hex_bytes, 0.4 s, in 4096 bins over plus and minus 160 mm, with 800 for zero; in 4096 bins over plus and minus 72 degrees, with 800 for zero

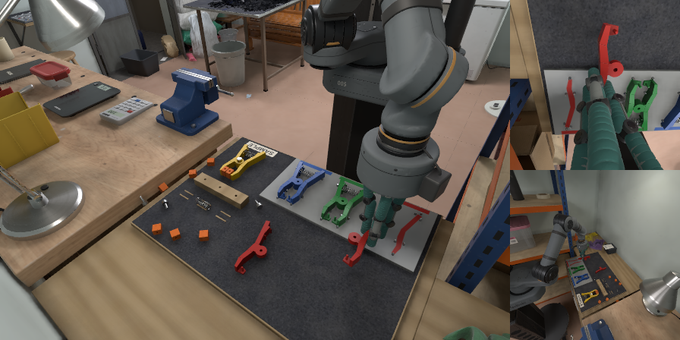R 184 460 347, -1 100 0, -99 -1 -13, 16. Base. Camera 529, -4 65 76, 100 7 0

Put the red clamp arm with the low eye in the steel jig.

6A43F5884800800800EE5800800800
